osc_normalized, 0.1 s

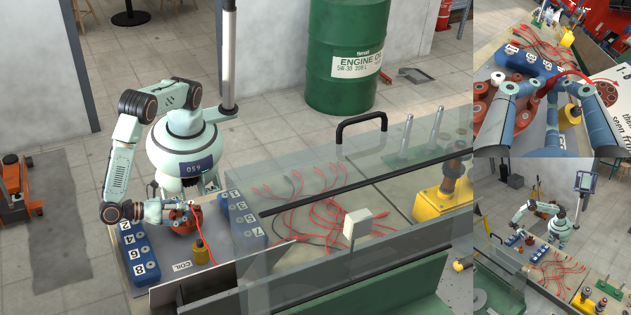R 432 -147 150, 16 96 -22, 99 -17 0, 9, tips 0 -20 146, 7 6 144, -7 5 142. Base. Camera 1617 -423 1280, -74 29 -60, 38 92 -3

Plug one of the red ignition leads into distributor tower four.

[0.006, 0.006, -0.018, 0.000, 0.000, 0.000, 1.00, -0.003, -0.007, 0.006, 0.004, 0.006, 0.004, -0.008, 0.007, 0.001, 0.000, 0.000, 0.000]
